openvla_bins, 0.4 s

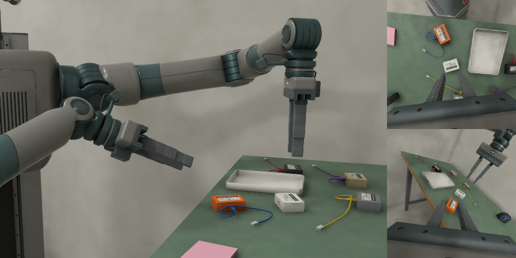R -25 76 921, 86 38 34, 44 -21 -88, 39. L 235 47 932, -1 99 15, 6 -15 99, 39. Camera 323, 1 -99 -15

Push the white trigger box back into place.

done
